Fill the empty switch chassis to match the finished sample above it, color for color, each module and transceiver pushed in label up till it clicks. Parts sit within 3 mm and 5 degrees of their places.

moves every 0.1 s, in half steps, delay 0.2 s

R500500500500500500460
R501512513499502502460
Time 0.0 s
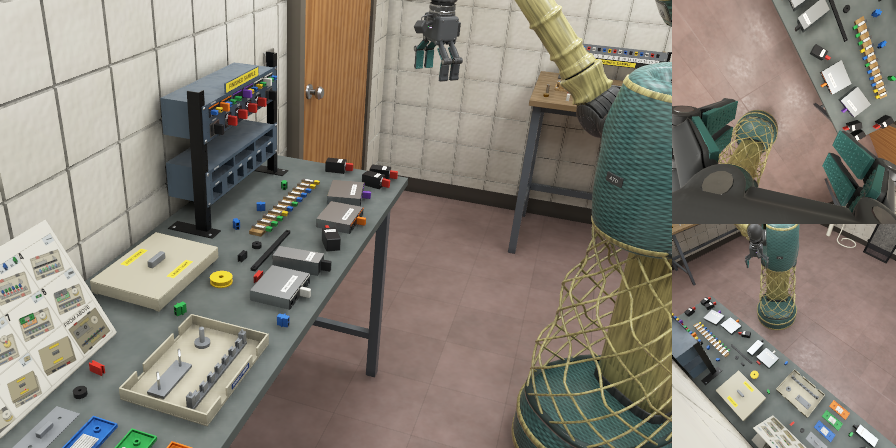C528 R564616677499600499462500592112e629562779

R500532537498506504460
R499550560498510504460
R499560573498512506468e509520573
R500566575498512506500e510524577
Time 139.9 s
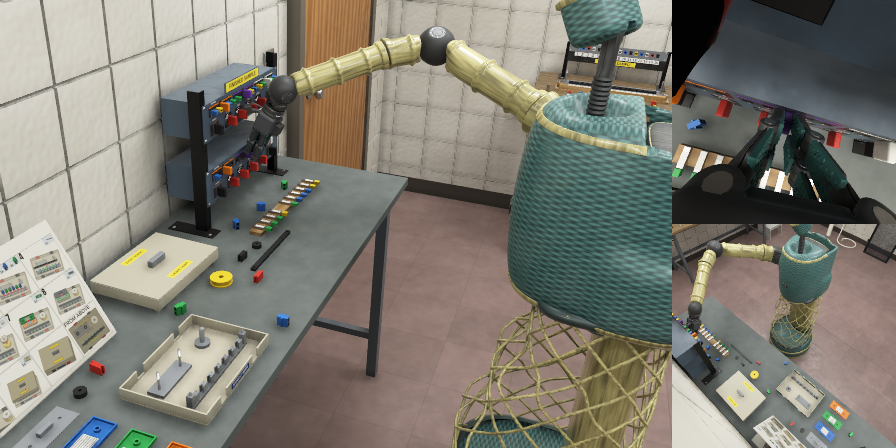C528 R440701750458589515535501594012e577621768

R505498498
hold
hold
R504498500500500500515
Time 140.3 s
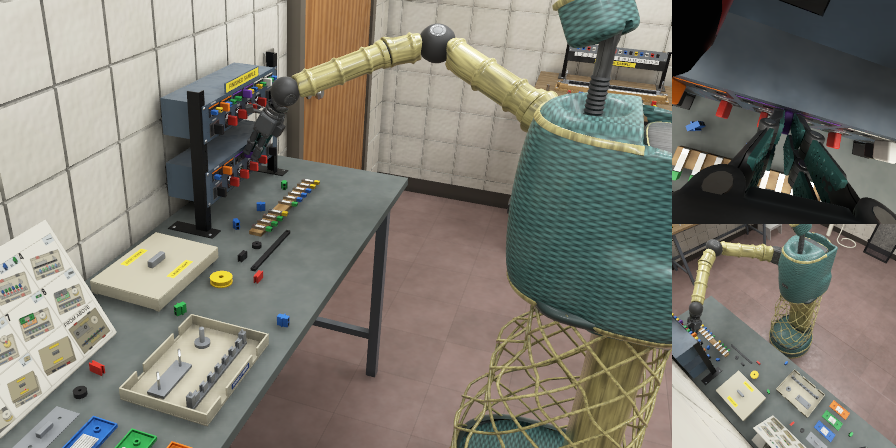C528 R440701750455588516535501594012e578619769

hold
hold
hold
R516498493
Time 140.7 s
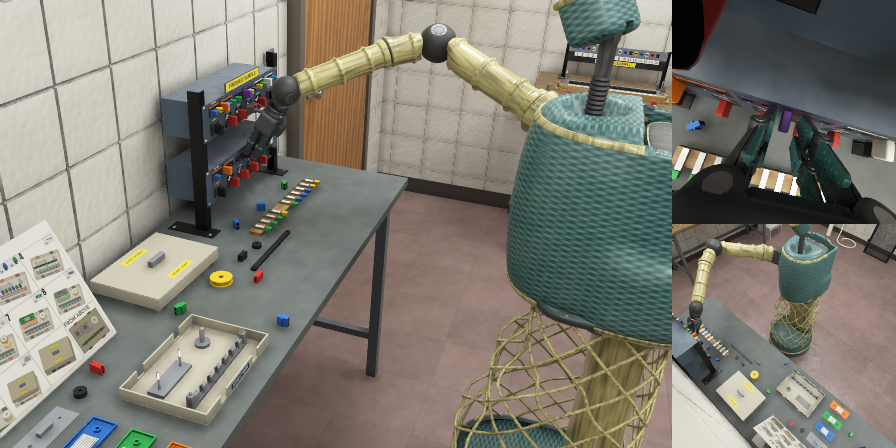C528 R440700750455588516535501594027e579618769

R544492483e529480518
R567494479e544476529
R577510480499500497500e543480528
R574536487497500492500e536492528
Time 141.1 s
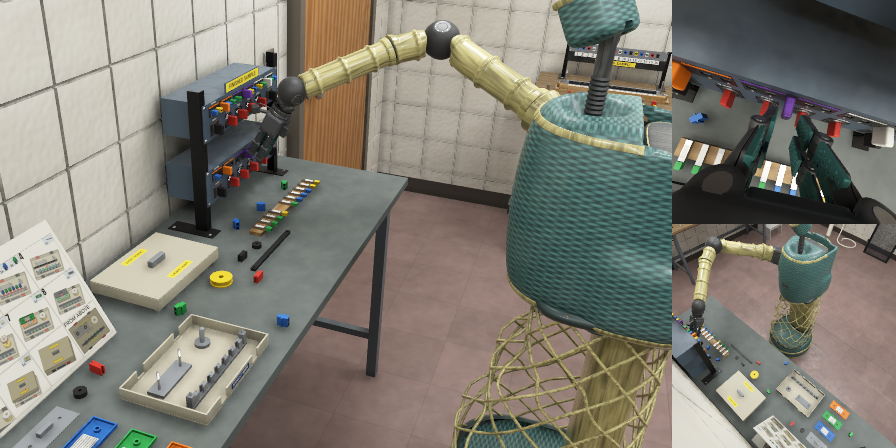C528 R446700748455588516535501594027e582616771

R566554492497500490500e526508526
R564564498497500490500
R565566498497500490500
R565564498497500490500
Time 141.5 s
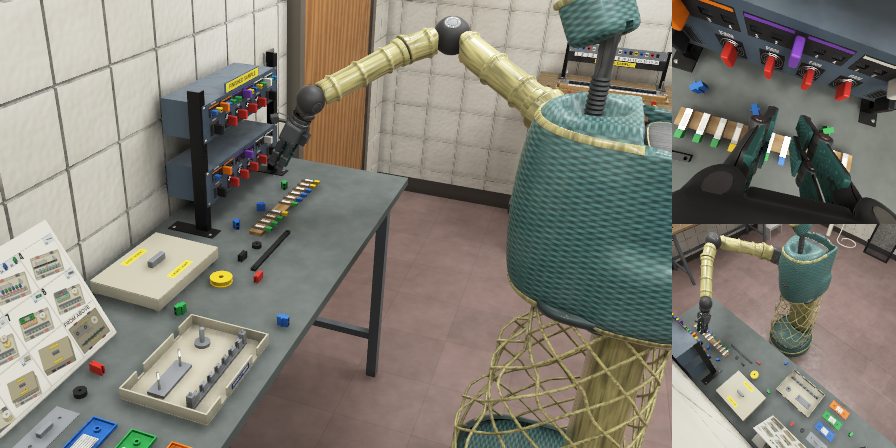C528 R462708746459590515535500594027e590614777

R564564498496500490500e519520523
R556558499497500492500e517522522
R546546499499500493500e513516516
R531530498498500495500
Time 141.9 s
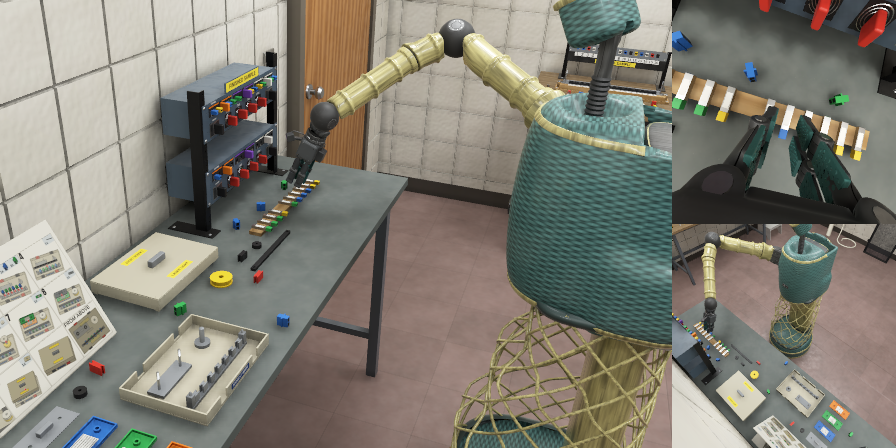C528 R476723746465593513535500594027e595617782

R517516496
R507508499
hold
R502500501
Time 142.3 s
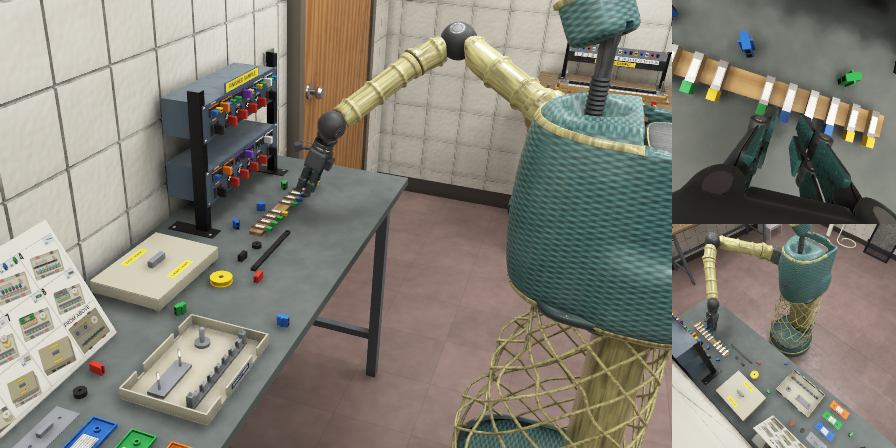C528 R481729746467594512535500594027e597620784

hold
hold
R494520500501502498500
R489540500
R492544499500502500500
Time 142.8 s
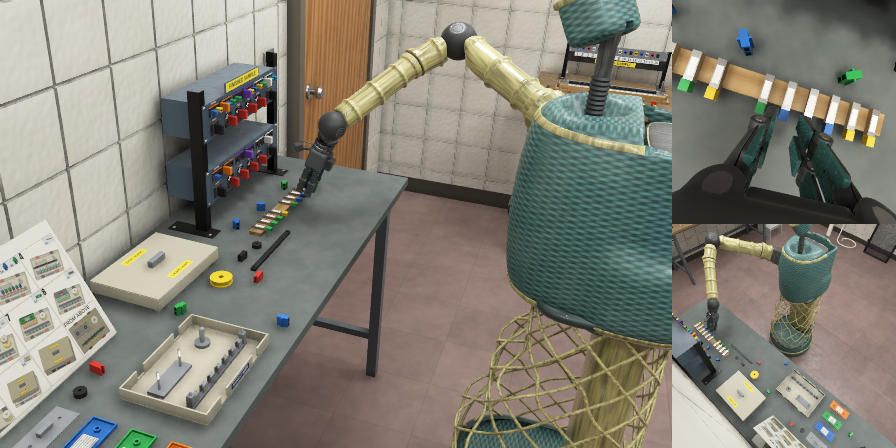C528 R482729746467594512535500594027e597620785

R498530499
R500516500e497514503
R501508498
R501506498
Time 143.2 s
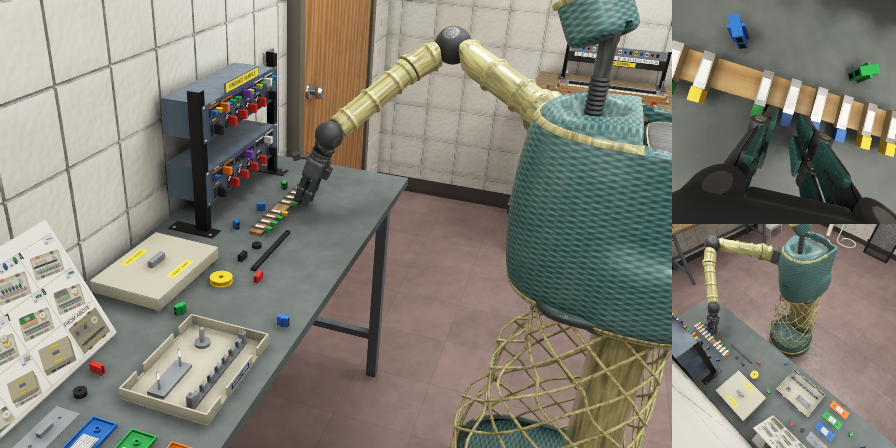C528 R480737746468594512536500593027e593623783

R500504500
hold
hold
hold
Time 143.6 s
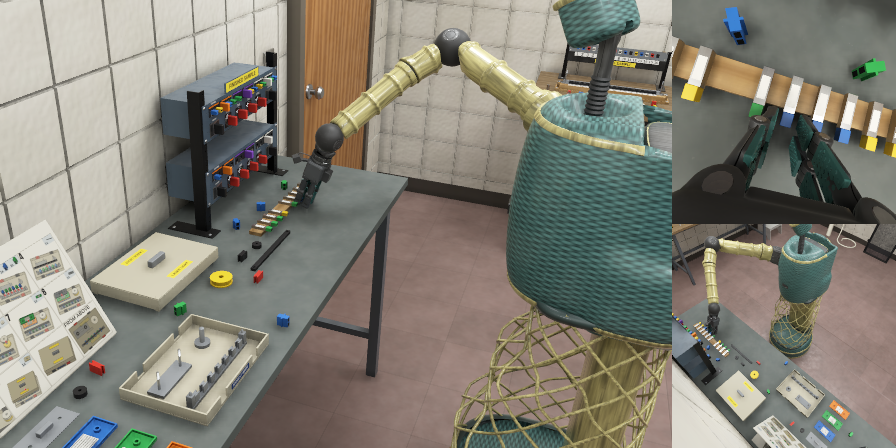C528 R480739746468594512536500593027e593624783

R499500497500500500473
hold
hold
R500498500
hold
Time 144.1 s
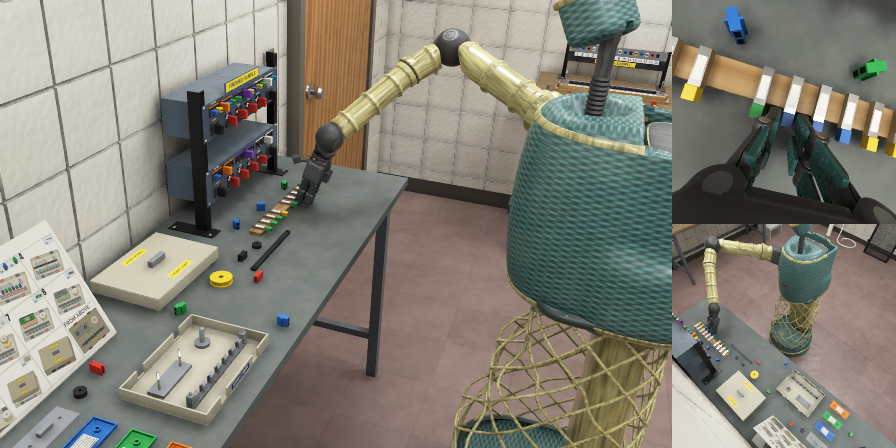C528 R480739746468594512536500593013e592625783

hold
R501482498
R499450497
R491428490e512468496
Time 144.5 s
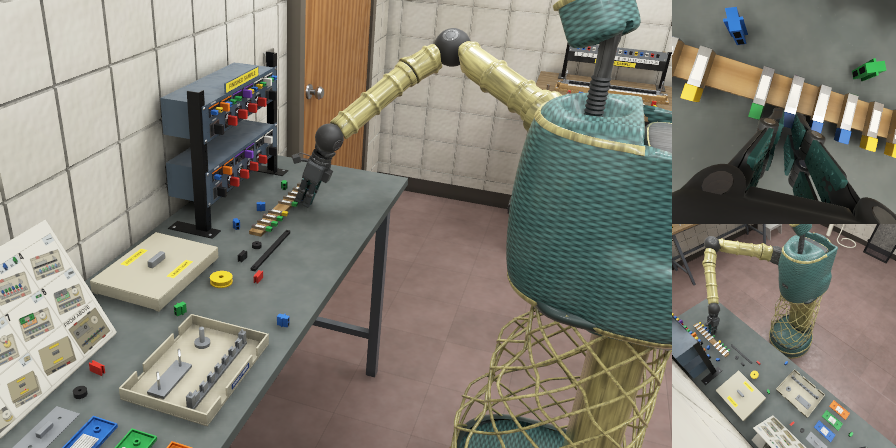C528 R480739746468594512536500593013e593624783

R477422478e499470487
R461430463e480474475
R447442450e462478461
R441452444e453484455
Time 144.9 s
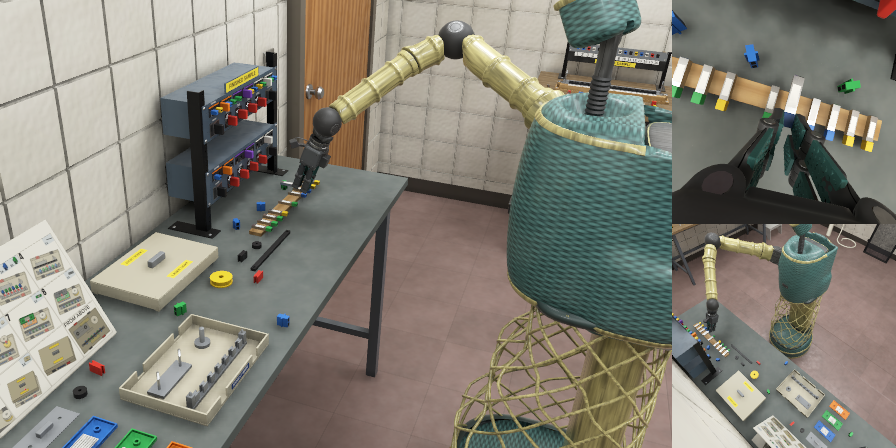C528 R477723743468594512537500593013e594618782

R440454441500498500500e450488452
R438454440e449490449
R434452439e448492447
R432456444e449496445
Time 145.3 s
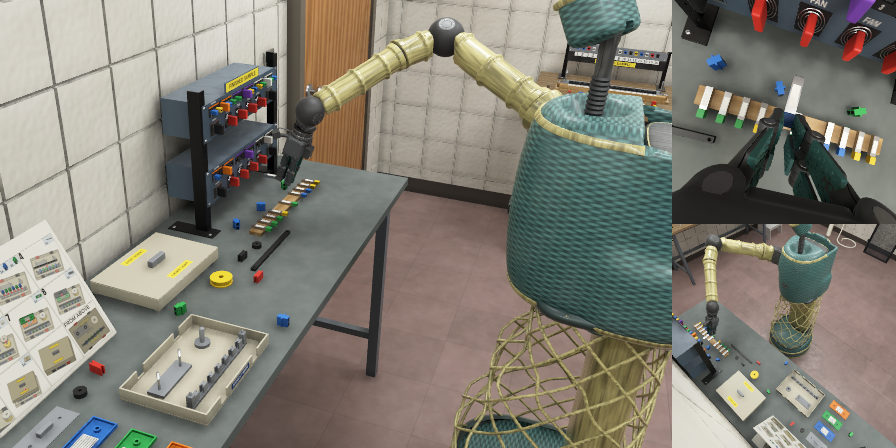C528 R464713731469594512536500593013e585615773

R429464456502498501500e450504447
R435474474
R447482487
R465490495499500502500
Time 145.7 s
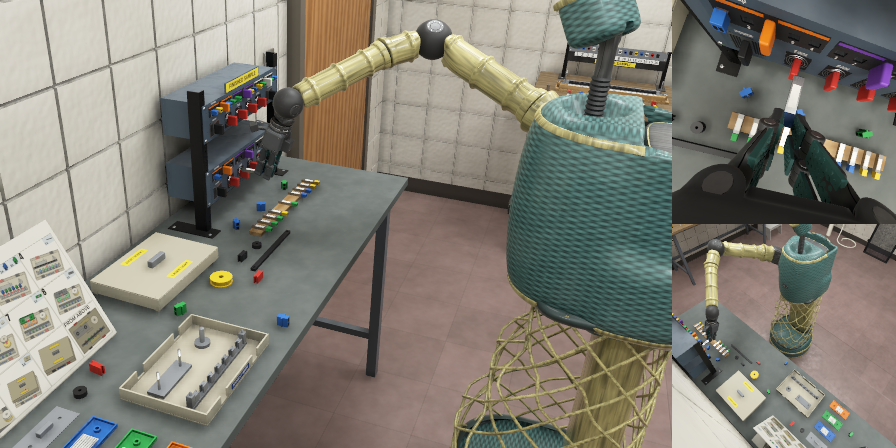C528 R449704720469594512535500594013e574614761

R478494500
R490498503
hold
R500500500
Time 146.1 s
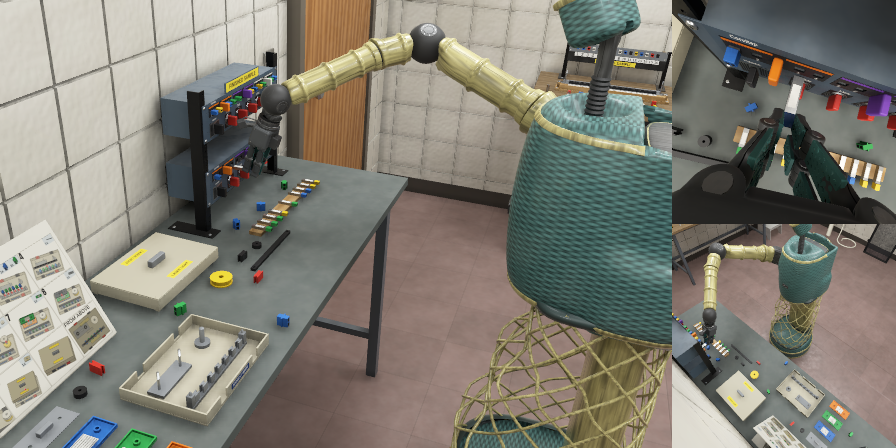C528 R442702719469594512535500594013e568616755

hold
hold
R494502500
R487502501499502502500
R484502502
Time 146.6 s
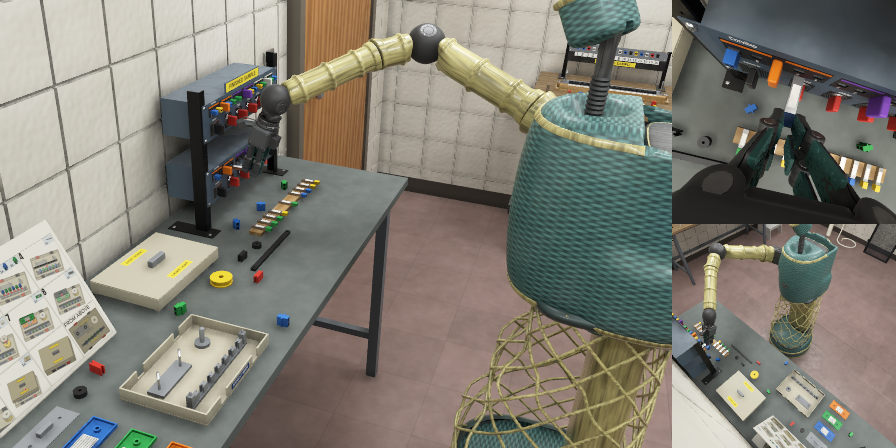C528 R442702719468594512535500594013e568616755

R485500505
R482498508e491514496
R480498507
R485498505
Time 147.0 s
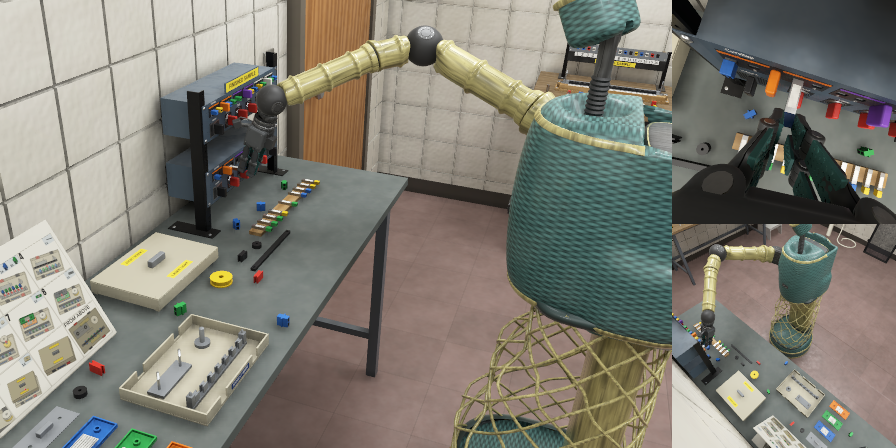C528 R438703720468594512536501593013e566618754

hold
hold
R502498501500500500510
R502498501500500500506
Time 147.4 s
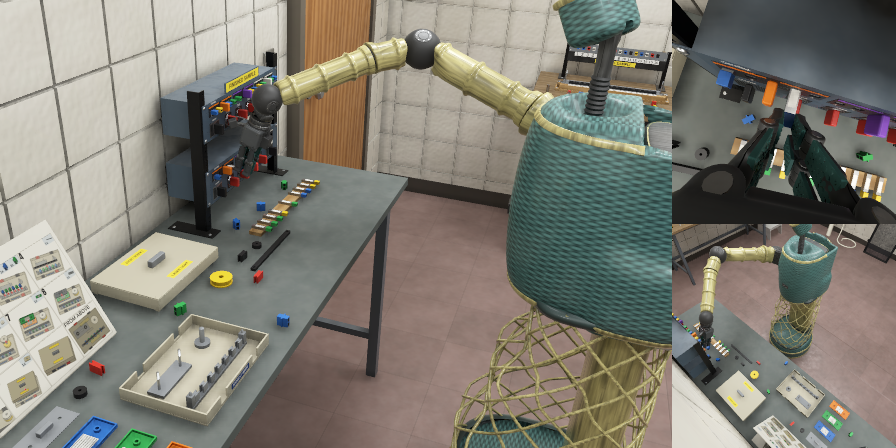C528 R436703721468594512536501593013e565620753

hold
R501500498
hold
R509502495
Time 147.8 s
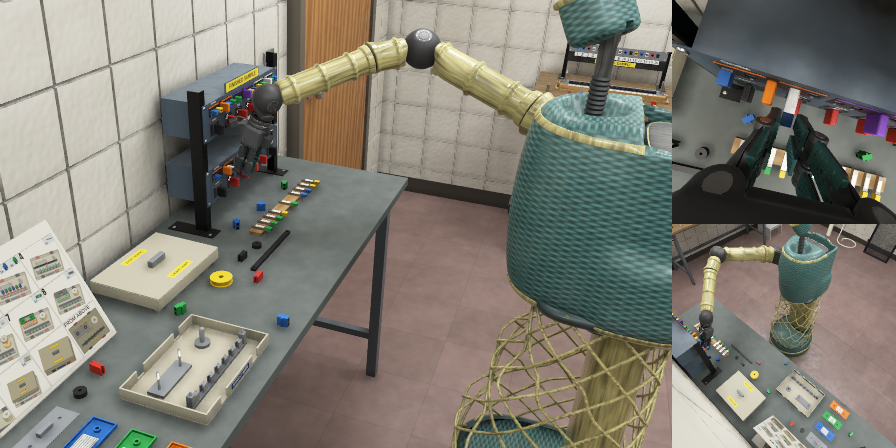C528 R436702721468594512536501593019e565620753

R518504492502498501500
R525504491501498503500
R523502492
R513502494
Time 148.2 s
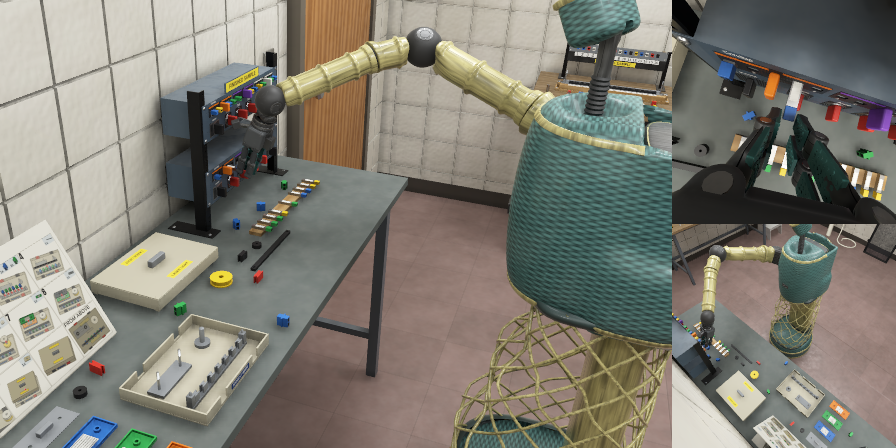C528 R439703720467594512535500594019e566618754

hold
R501500498
R501498498500500500481
hold
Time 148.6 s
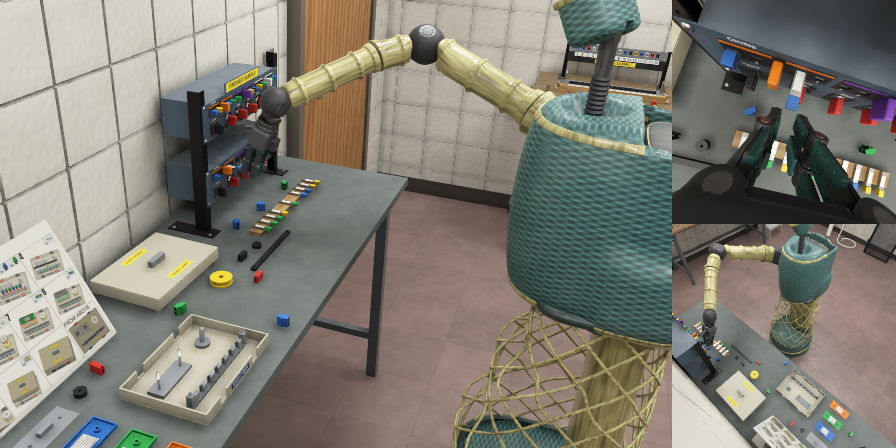C528 R441704719467594512535501594019e568617755

R500500500
hold
hold
R493500501
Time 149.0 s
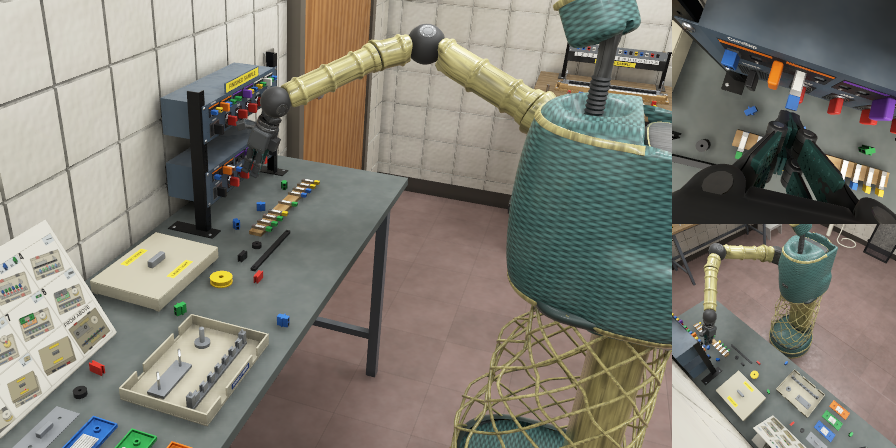C528 R441704719467594512535501594000e568617755

R485500505e491514496
R473500508e486520492
R464500514e480520485
R465500512e479518483
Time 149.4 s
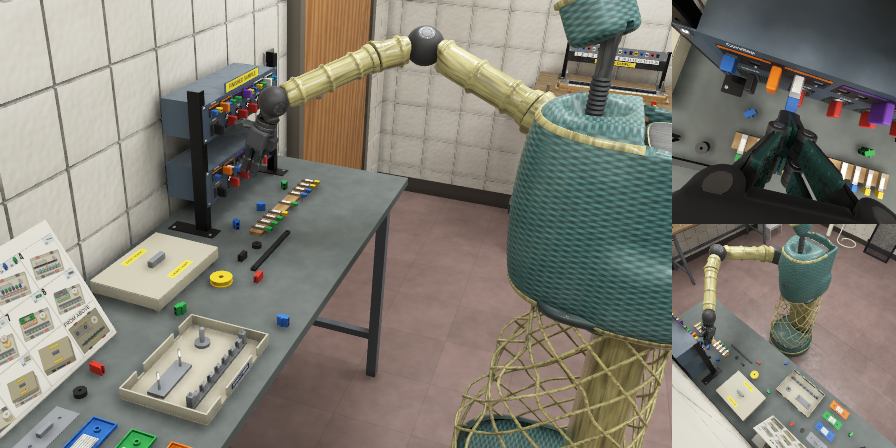C528 R440703720467594512535501594000e567618755

R470500510e484518487
R475498509
R469498511
hold
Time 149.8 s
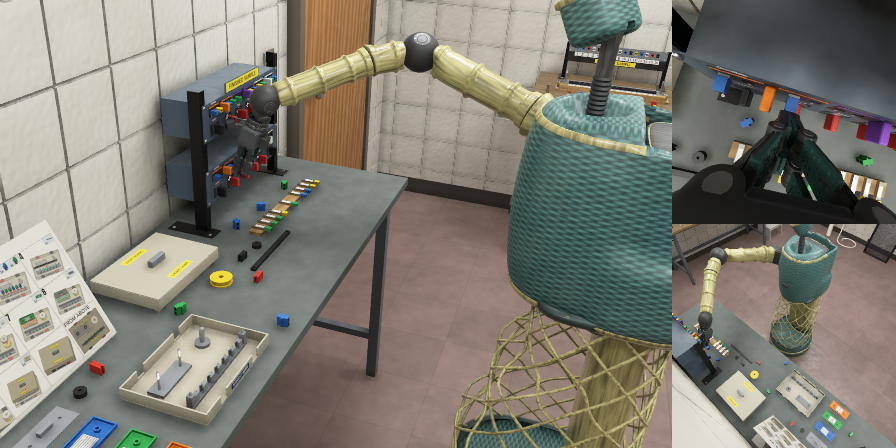C528 R434704722468594511535500594000e563622752

hold
hold
R487500506
R505500498
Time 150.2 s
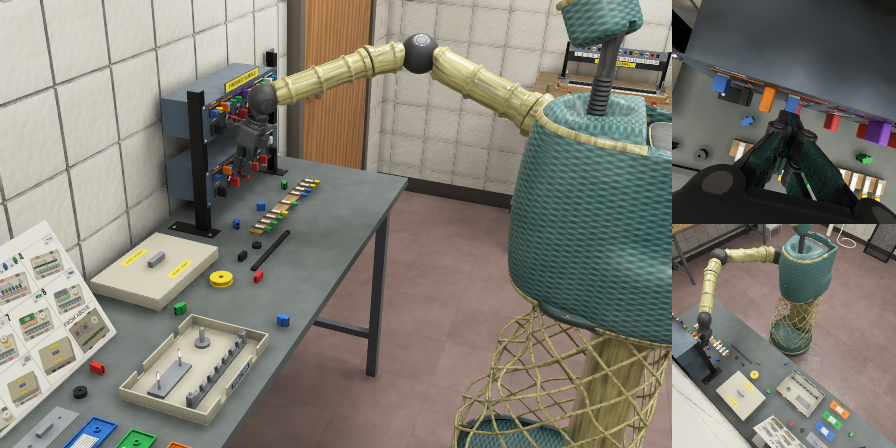C528 R434703722470595511535500594000e562623751

R530504490
R554510485500500500519e529482529
R567522488500500500500e531486534
R568538493e531490534
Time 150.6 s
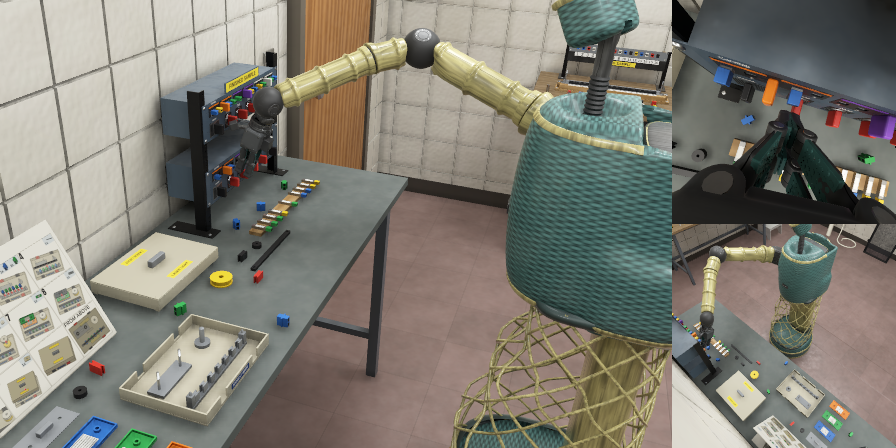C528 R438705721467594512535500594000e565619753

R564548496e527494530
R562550497499500497500e524498527
R561548499e522500526
R561548499e521500523
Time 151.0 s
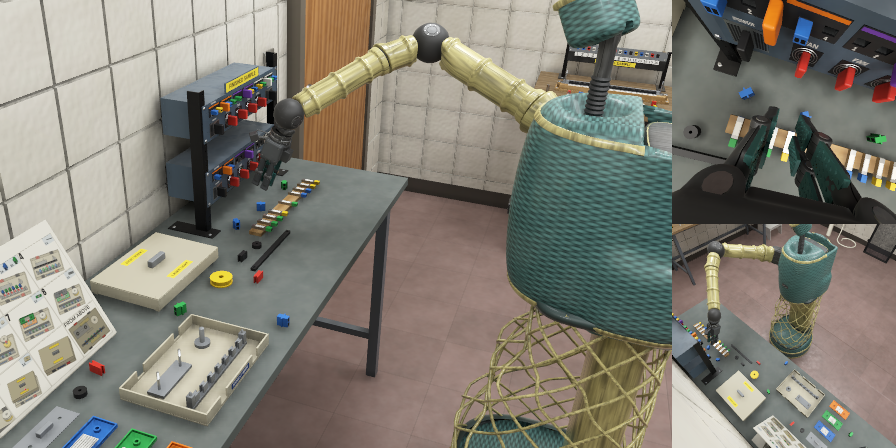C528 R452713719466593512535501594025e572617760

R558548500e519502523
R556544501501502498500e518504520
R546536499
R535528499
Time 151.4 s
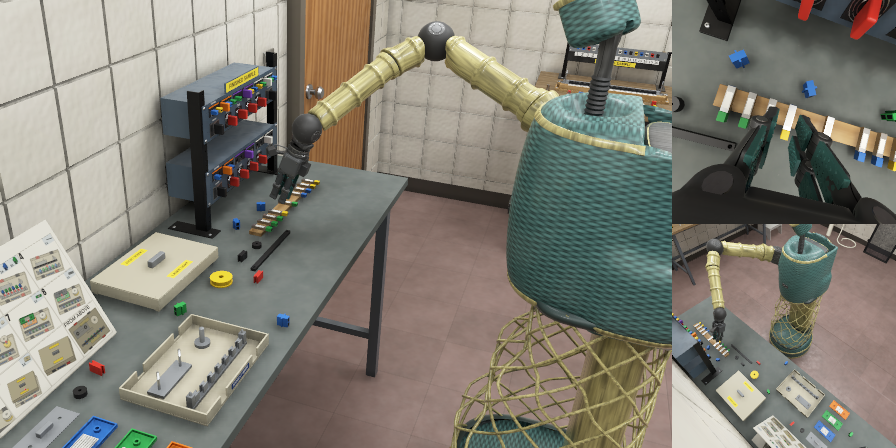C528 R465724719467594512535501594025e577616766

R520516497
R512508498
R504504500
hold
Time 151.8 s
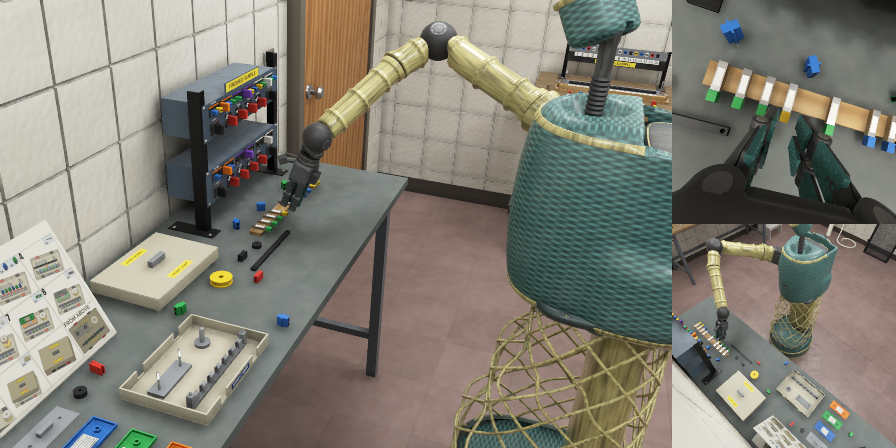C528 R471729719467594512536500593025e579617768

hold
hold
R494520500
R488538502e484526498
R490542503e486526498
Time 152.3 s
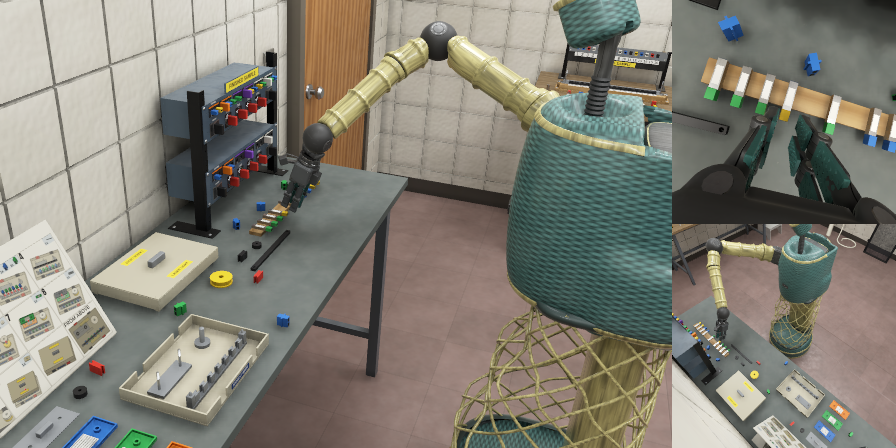C528 R471729719468594512536500593025e579617768

R497530501e490518498
R503516499
R501506498
R500506500
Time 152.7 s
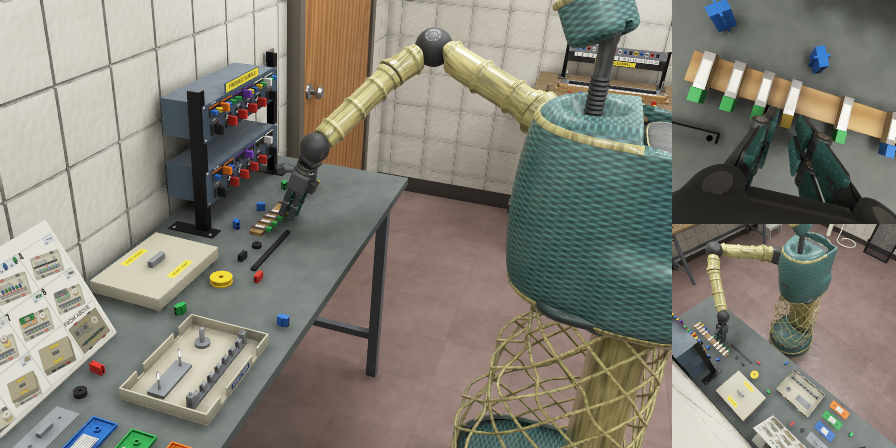C528 R470737720468594512536500593025e576622767

R500506500
hold
hold
R500500500500502500475
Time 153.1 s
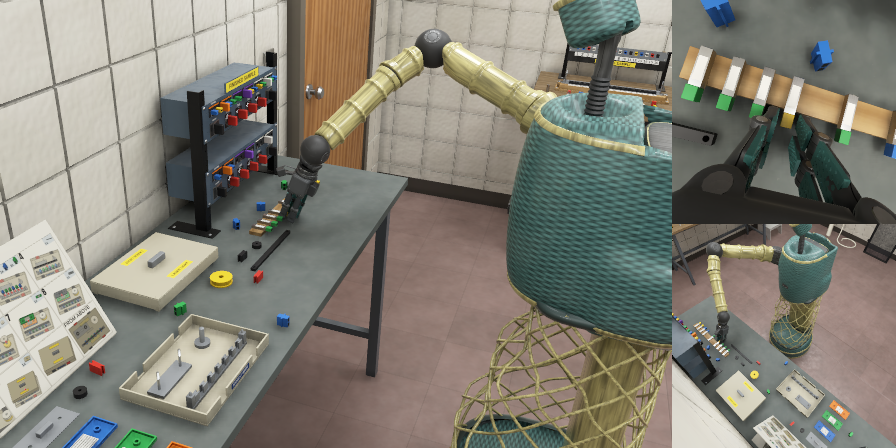C528 R470739720468594512536500593025e575622767

R500500500
R500500500500500500500
R501498498
R501494498
